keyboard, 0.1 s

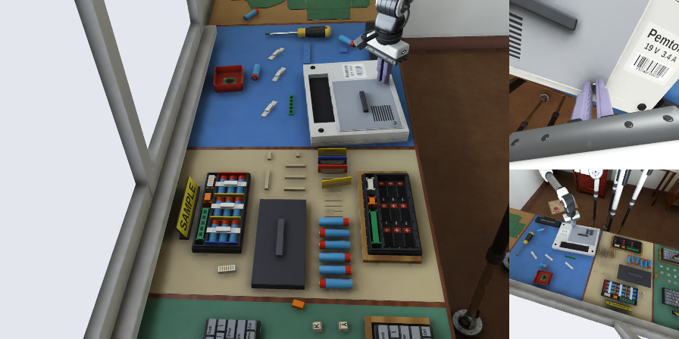R 290 866 1236, -1 100 0, -57 -1 82, 8. Base. Camera 1679, -5 69 72, 100 8 0

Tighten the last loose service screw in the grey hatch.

> e8 x8
